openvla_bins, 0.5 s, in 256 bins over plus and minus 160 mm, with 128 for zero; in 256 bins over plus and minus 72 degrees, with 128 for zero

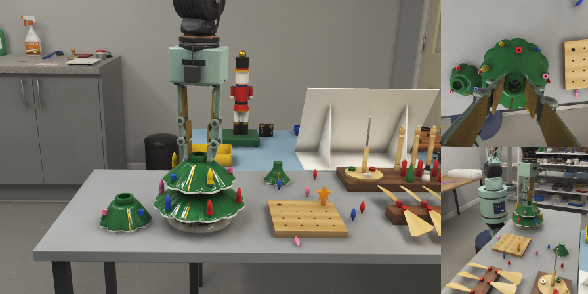R -50 7 1065, -1 95 30, 97 9 -23, 44. Base. Camera 513, 1 -95 -30

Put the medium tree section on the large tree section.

128 135 130 128 128 128 84 128 128 128
